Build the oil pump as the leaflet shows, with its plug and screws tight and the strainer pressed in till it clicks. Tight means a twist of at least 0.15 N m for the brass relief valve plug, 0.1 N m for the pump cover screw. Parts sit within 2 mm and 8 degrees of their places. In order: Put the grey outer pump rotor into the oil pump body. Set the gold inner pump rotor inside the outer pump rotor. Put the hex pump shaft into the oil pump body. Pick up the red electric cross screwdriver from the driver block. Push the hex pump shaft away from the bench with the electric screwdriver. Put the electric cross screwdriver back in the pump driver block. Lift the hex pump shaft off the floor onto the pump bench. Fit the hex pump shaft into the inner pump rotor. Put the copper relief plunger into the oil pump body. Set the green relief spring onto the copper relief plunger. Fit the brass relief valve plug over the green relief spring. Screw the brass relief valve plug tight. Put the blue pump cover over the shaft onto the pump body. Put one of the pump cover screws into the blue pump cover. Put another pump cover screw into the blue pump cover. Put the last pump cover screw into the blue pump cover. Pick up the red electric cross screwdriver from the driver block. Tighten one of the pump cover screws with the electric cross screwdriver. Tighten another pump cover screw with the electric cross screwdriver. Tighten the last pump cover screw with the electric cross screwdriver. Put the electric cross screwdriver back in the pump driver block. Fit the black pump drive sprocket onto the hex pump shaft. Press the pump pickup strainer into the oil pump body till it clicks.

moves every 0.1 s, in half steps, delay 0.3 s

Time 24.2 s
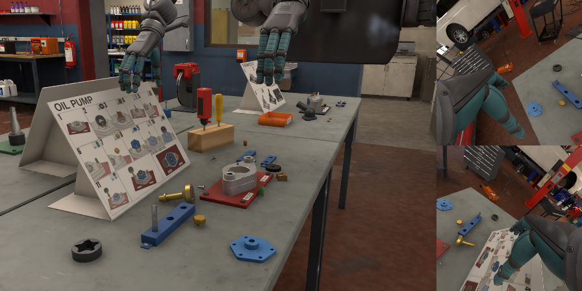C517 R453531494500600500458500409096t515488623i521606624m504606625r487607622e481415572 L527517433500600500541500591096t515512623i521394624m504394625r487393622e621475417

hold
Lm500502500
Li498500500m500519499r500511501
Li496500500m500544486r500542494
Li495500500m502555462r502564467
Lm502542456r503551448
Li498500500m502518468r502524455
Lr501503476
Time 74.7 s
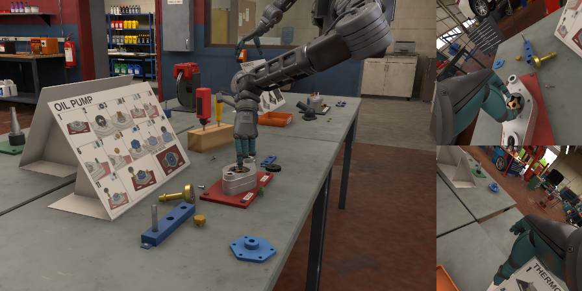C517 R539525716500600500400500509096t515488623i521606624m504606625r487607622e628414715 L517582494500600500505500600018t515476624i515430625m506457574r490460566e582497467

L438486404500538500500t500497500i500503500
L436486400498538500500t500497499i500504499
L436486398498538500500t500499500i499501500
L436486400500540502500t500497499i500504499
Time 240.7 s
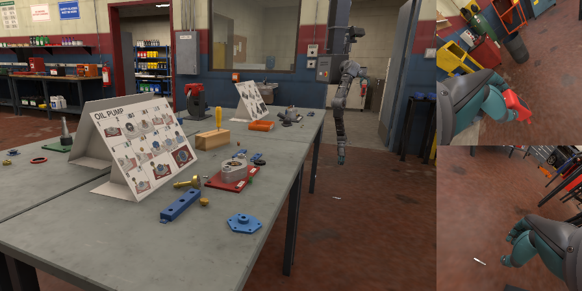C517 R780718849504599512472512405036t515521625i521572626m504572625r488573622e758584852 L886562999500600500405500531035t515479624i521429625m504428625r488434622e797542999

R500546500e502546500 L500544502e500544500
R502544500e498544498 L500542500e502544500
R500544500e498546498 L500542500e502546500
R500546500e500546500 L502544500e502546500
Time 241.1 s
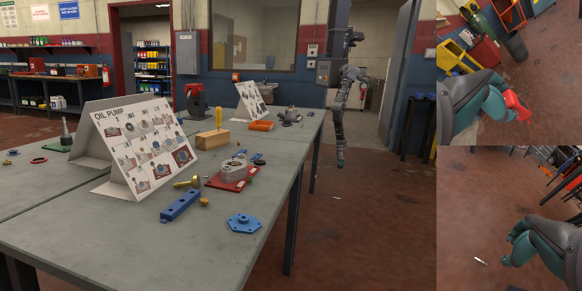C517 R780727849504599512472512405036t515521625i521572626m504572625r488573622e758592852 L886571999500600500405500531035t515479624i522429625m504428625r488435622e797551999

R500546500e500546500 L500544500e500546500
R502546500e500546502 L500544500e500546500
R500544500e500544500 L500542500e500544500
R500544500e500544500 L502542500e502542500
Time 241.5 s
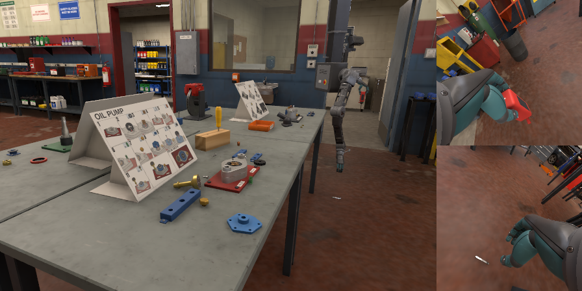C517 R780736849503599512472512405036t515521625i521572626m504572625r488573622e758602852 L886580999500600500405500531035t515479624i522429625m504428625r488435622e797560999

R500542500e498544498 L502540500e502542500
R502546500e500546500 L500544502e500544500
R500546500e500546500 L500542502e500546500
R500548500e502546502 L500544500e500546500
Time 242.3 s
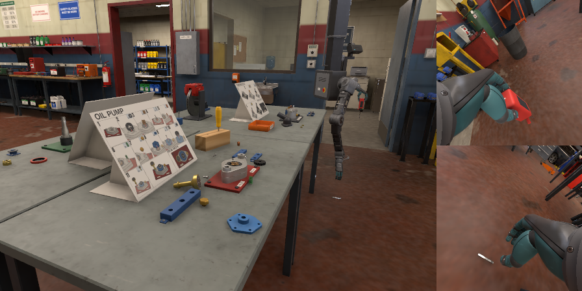C517 R780755849503599512472512405036t515521625i521572626m504572625r488573622e759620853 L886598999500600500405500531035t515479624i522429625m504428625r488435622e797578999

R500546500e502546500 L500544500e500546500
R500544500e500544500 L502542500e500544500
R502544500e500544500 L502542500e502544500
R502544500e498544500 L500540500e502544500
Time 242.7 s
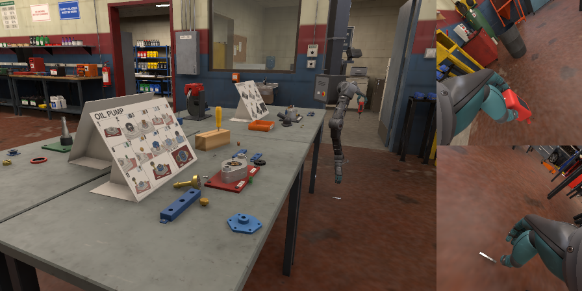C517 R780764849504599512472512405036t515521625i521572626m504572625r488573622e758629852 L886608999500600500405500531035t515479624i522429625m504428625r488435622e797587999

R502544502e498544500 L500542500e500546500
R500544502e498544498 L500542500e500544500
R500546502e502546500 L500546502e500546500
R500546500e500546500 L500542502e500544500
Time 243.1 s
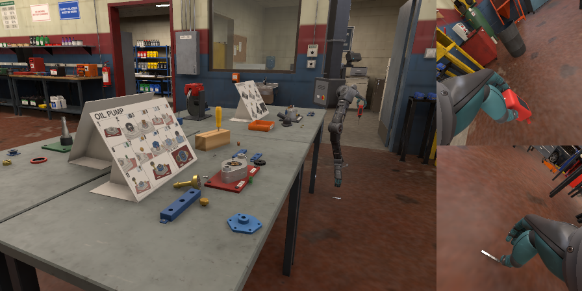C517 R780773849504599512472512405036t515521625i521572626m504572625r488573622e758638852 L886617999500600500405500531035t515479624i522429625m504428625r488435622e797597999

R500546500e500546500 L500542500e502544500
R500542500e496544496 L502540500e502544500
R500536500e492540492 L500536500e504544500
R500528500e490534492 L500528500e504538500
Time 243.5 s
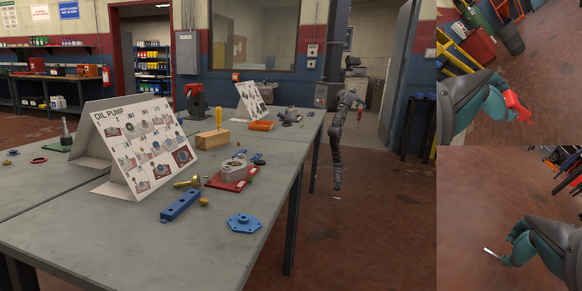C517 R780782849504599512472512405036t515521625i521572626m504572625r488573622e758647852 L886626999500600500405500531035t515479624i522429625m504428625r488435622e797606999

R500522500e496524496 L500518500e504526500
R502514500e500514500 L502510500e502514500
hold
hold
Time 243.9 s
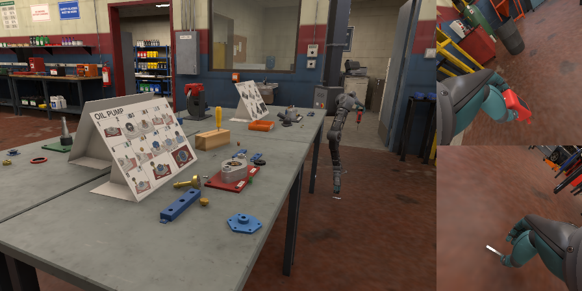C517 R780789849504599512472512405036t515521625i521572626m504572625r488573622e757655851 L886633999500600500405500531035t515479624i522429625m504428625r488435622e797614999

hold
hold
R502506502t500506500i500494500m500495500r500495500
R502514502498500500500e508510520
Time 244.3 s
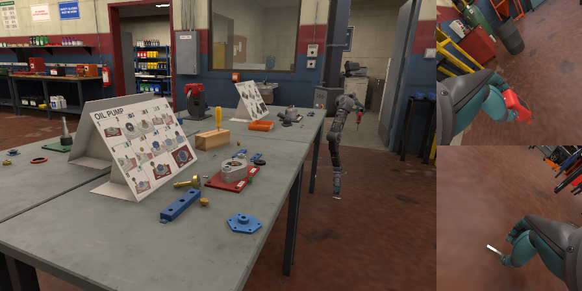C517 R780791849503599512472512405036t515521625i521572626m504572625r488573622e757657851 L886635999500600500405500531035t515479624i522429625m504428625r488435622e797616999

R504520502496500502500t500506500i500494500m500495500r500495500e514516532
R502524504494502502500t500504499i500497499m500499499r500497500e520520538
R502528504494502502500t501510497i500494498m500497499
R502530504t500500499i501500500m500499500
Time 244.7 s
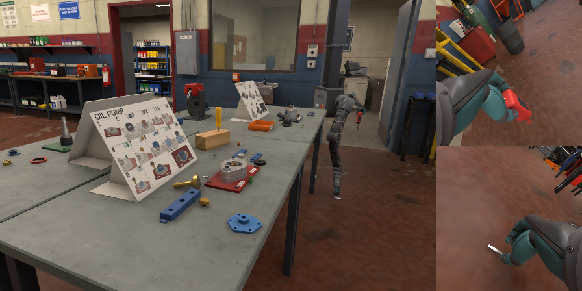C517 R780793849503599511472511405026t515526625i521567626m504568625r488569622e758658852 L886635999500600500405500531035t515479624i522429625m504428625r488435622e797616999

R504526502496500502500t500498501i500501501
R502522502496500502500i500503501
R502518502496500502500
R500512504
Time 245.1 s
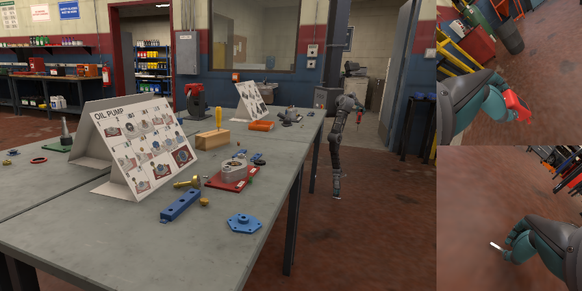C517 R781798850502600508471508405018t516532623i521563625m504566625r488566622e763662860 L886635999500600500405500531035t515479624i522429625m504428625r488435622e797616999

R502506502
hold
hold
hold
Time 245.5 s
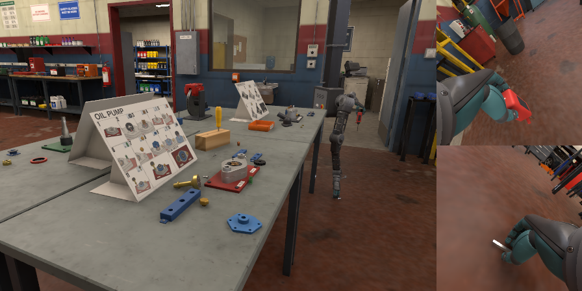C517 R781801850501600506471506404022t515528625i521565625m504566625r488566622e770664864 L886635999500600500405500531035t515479624i522429625m504428625r488435622e797616999

hold
R500502502
R500504502
R500504500
R502504500
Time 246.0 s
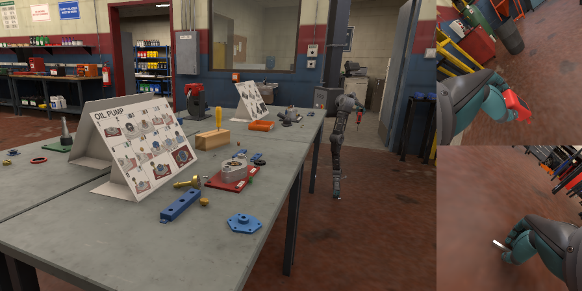C517 R781801850501600506471506404022t515528625i521565625m504566625r488566622e770664865 L886635999500600500405500531035t515479624i522429625m504428625r488435622e797616999

R502506500
hold
R500506502
hold
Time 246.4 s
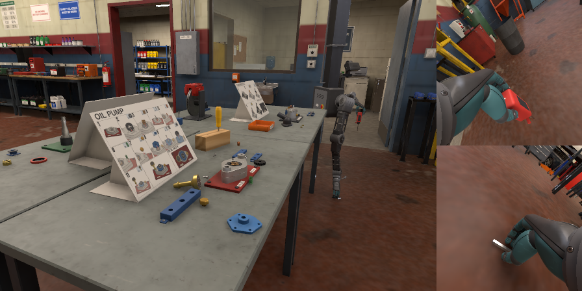C517 R781802850501600506471506404022t515528625i521565625m504566625r488566622e772665866 L886635999500600500405500531035t515479624i522429625m504428625r488435622e797616999

R500506500
hold
R502506500
R502500502
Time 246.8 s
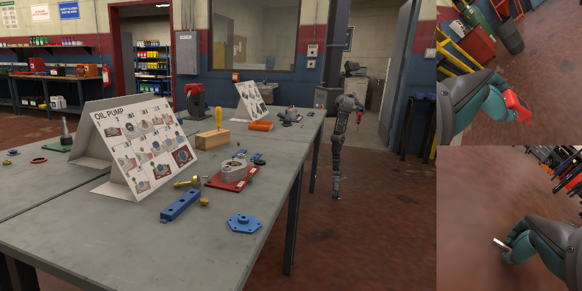C517 R781803850501600506471506404022t515528625i521565625m504566625r488566622e774665867 L886635999500600500405500531035t515479624i522429625m504428625r488435622e797616999

hold
hold
hold
hold
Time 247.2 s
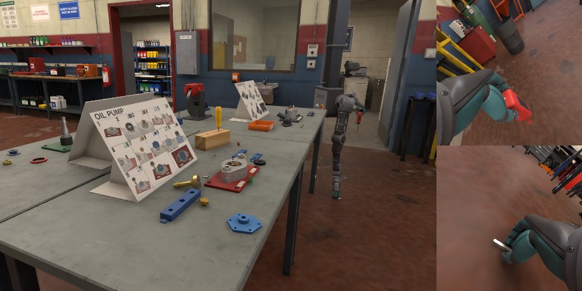C517 R781804849501600505471505404021t515529625i521564625m504565625r488566622e776666868 L886635999500600500405500531035t515479624i522429625m504428625r488435622e797616999

Lt504461485m501514495r500504498
R500500500498500500500
R500502502496500500500
R500502502494500500500t500506500i500495500m500495500r500495500
hold
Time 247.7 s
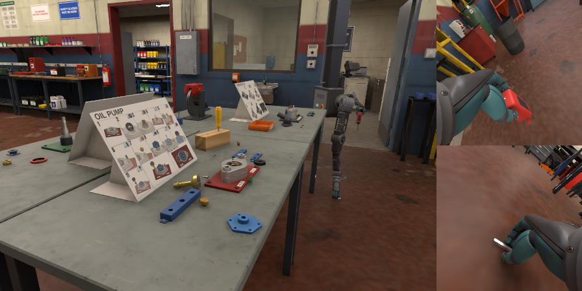C517 R781803850501600505471506404022t515529625i521565625m504566625r488566622e775666868 L886635999500600500405500531035t515479624i522429625m504428625r488435621e797616999

Rt500506500i500495500m500495500r500495500
R504502504t500506500i500493500m500495500r500495500
Rt500505500i500493500m500495500r500495500
Rt500505499i500493499m500495500r500494500
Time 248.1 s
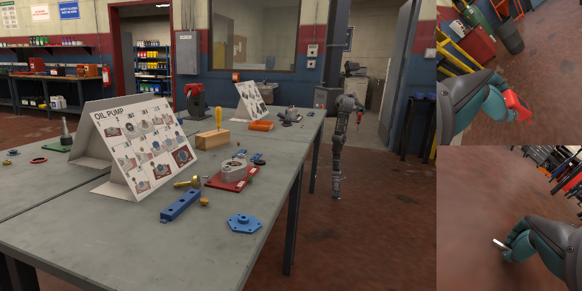C517 R780803849501600502471502404016t515532625i521564626m504562625r488563622e778666870 L886635999500600500405500531035t515479624i522429625m504428625r487436621e797616999

Rt500500499i500491499m500499500r500494500
Rt500504499i500495499r500494500
R504502508t500510497i499495498m500498499r500499499
Rt501511497r500498499
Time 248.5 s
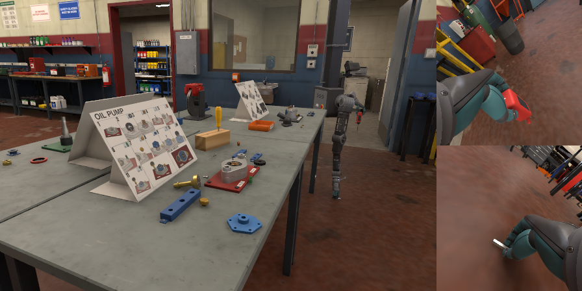C517 R780803849501600502471502404007t515537625i521559627m504558626r488557622e778666871 L886635999500600500405500531035t515479624i522429625m504428625r487436621e797616999

Ri499495498
Ri500494498m500497499r500498499
Ri500493498
hold
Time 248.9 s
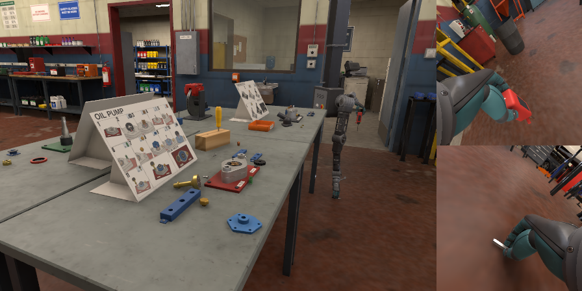C517 R781803849501600502471502404005t515538625i521558626m504557626r487554622e778666870 L886635999500600500405500531035t515479624i522429625m504428625r487436621e797616999

hold
R504500506t500505498i500496498m500498499r500499500
R504498506t500501500i500499500m500499500r500499500
R502494504t500499500i500502500m500502500r500502500
R500492498t500499500
R498486494508498498500t500497500i500503500m500504500r500504500
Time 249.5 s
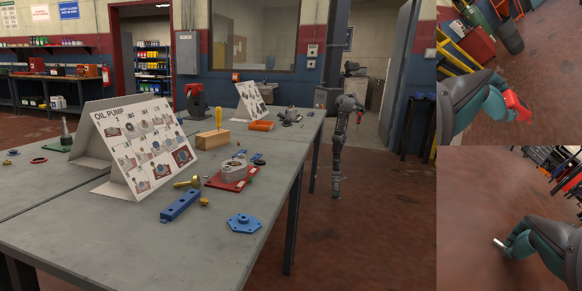C517 R781803849501600502471502404005t515538624i521558626m504557625r487554622e778666870 L886635999500600500405500531035t515479624i522429625m504428625r487436621e797616999

R500480494518496496500t500496500i500503500r500506500
R498476492524494494500t500486500i500513499m500513500r500515500
R500480494524494494500i500511499m500511500
R502488498r500510500
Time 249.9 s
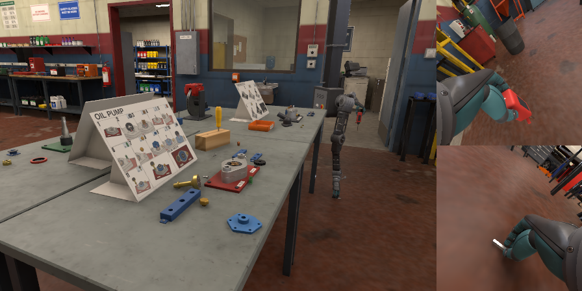C517 R781802850502600504472504404008t515536625i521560626m504559625r487556622e772665866 L886635999500600500405500531035t515479624i522429625m504428625r487436621e797616999

R504496502506498498500
hold
hold
hold
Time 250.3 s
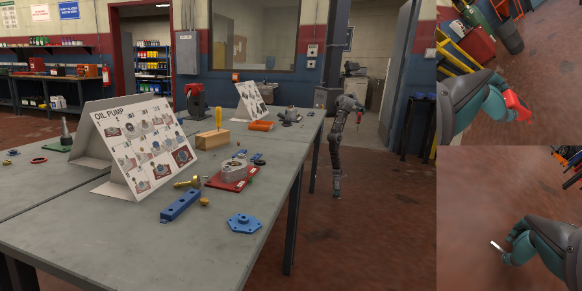C517 R780798849504598518475519405033t515523625i521571625m504571626r487570622e761660856 L886635999500600500405500531035t515479624i522429625m504428625r487436621e797616999

Rt500499500i500501501m500499499
Rt500492501i499510502m500491495r501495498
Rt500480501i497522501m501480479r501481486
Rt500471499i495528498m502474461r502470467
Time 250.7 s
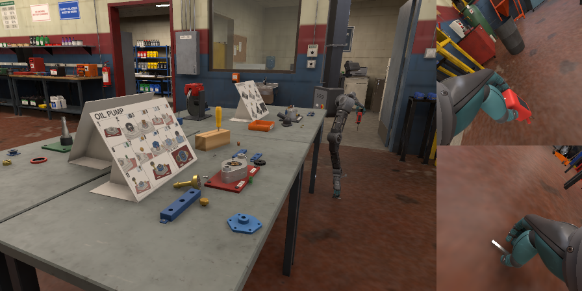C517 R781798850504598519475519405034t515522624i521572625m504571626r487572622e761660856 L886635999500600500405500531035t515479624i522429625m504428625r487436621e797616999

Rt500473497i495523496m502482461r502475453
Rm501493475r502489461
Rm501500487r501498481
Rt500498500m500500493r501499494
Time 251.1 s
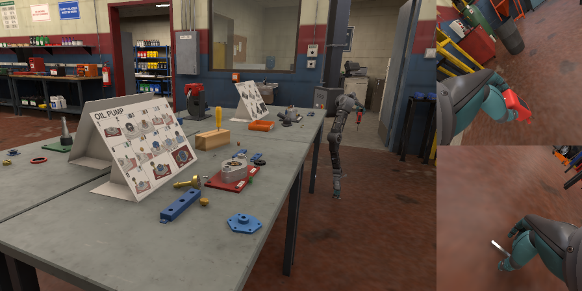C517 R781798850504598519475519405052t515504626i518593627m505550604r488551606e761660856 L886635999500600500405500531035t515479624i522429625m504428625r487436621e797616999

Ri500501500m500500496r500500497
hold
Lt503460485i498525492r501502500
hold
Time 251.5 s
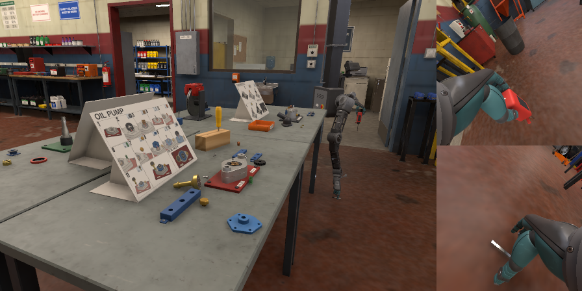C517 R781798850504598519475519405072t515488623i515605623m506544576r490539569e761660856 L886635999500600500405500531035t515479624i522429625m504428625r487436621e797616999

hold
Lr501500500
hold
hold
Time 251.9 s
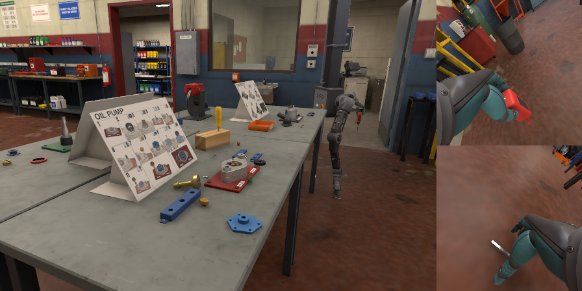C517 R781798850504598519475519405072t515488623i515606623m506543574r490540566e761660856 L886635999500600500405500531035t515479624i520429625m504428625r488436621e797616999

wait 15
R502500504500506500500t500504501i500493502 Lt502461485i500525492m500515495
R502502506500510500500t500510501i500489502
R502504510500514498500t500509501i500491501
R500504508500514498500t500504501i500491501m500500499r500500499
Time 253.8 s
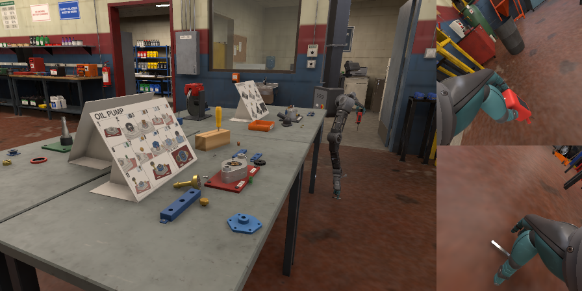C517 R781798850504598519475519405072t515488623i515606624m506543574r490540566e761660856 L886635999500600500405500531035t515479624i520429625m504428625r488436621e797616999

Rt500503500i500498500m500501500r500501500
Rt500505501i500495501m500500499r500500499
Rt500502500i500502500m500500501r500500501
Rt500506498i499493494
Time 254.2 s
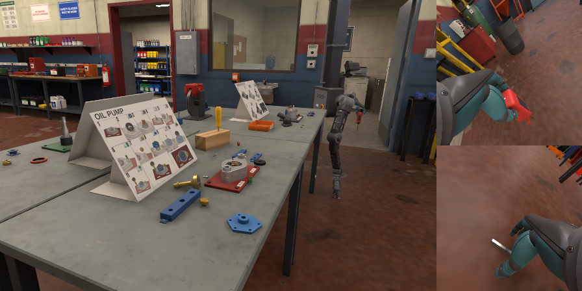C517 R781799851507598518467520408057t515497625i515593626m506543574r490540566e761661858 L886635999500600500405500531035t515479624i521429625m504428625r488436621e797616999

Rt500508491i500491488
R502500502t500510488i501488482
Rt501511484i502490487
Rt501510488i500497493r500500499
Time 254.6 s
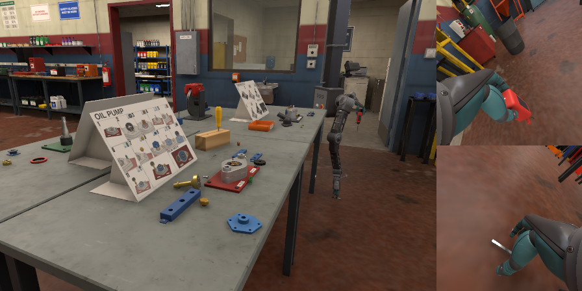C517 R781798851507598518467519408051t515501625i515591625m506543574r490540566e761661858 L886635999500600500405500531035t515479624i521429625m504428625r488436621e797616999

Rt500506493i500497498
Rt500503498i500498500
Rt500502500i500498500m500500499
Rt500505499i500496499m500500497r500500498
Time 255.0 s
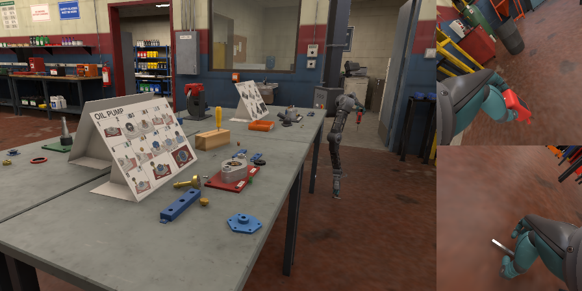C517 R781798851507598518467519408028t516517607i516577607m506543575r490540566e761661858 L886635999500600500405500531035t515479624i521429625m504428625r488436621e797616999

Rt500501500i500499500m500500499r500500501
Rt500502499i500497499m500500499r500500499
R500500500t501507500i500496501m500500502r500500501
hold
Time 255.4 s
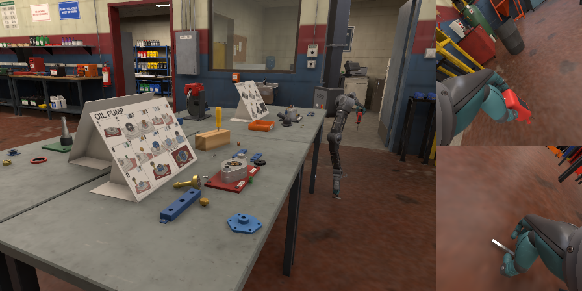C517 R781798851507598518467519408023t516521606i517573607m506544573r490540565e761661858 L886635999500600500405500531035t515479624i521429625m504428625r488436621e797616999

Rt501503501i501496501
Rt501500500i501495500
hold
Rt500502500
Rt499500500
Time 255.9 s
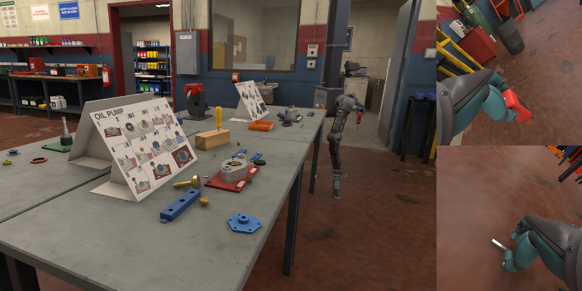C517 R781799851507598518467519408014t517527606i517569608m506543574r490540566e761661858 L886635999500600500405500531035t515479624i521429625m504428625r488436621e797616999

Rt500503499i500496499m500500498r500500499
Rt500500499i500499500m500500499r500500501
R500504500t500504499i500496499m500500498r500500499
R500512500t500500501i500502501m500500501r500500501
R502518502
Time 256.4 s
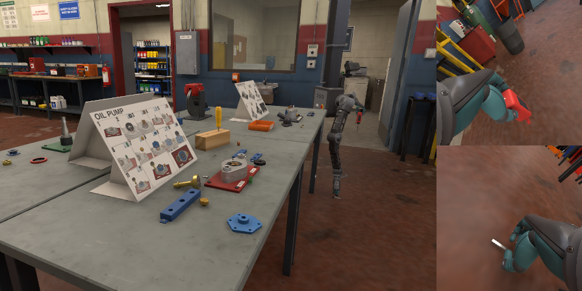C517 R781798851507598518467519408012t517527606i518565608m506543574r490540566e761661858 L886635999500600500405500531035t515479624i521429625m504428625r488436621e797616999

R504522502
R502522502
R500520500
R500514502
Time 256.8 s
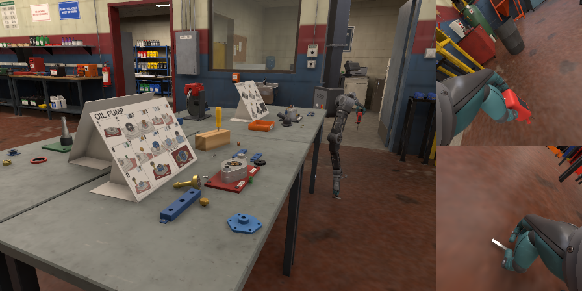C517 R781800851507598518467519408009t517530606i518563608m506543573r490540566e764662860 L886635999500600500405500531035t515479624i521429625m504428625r488436621e797616999

R500508500
hold
hold
hold
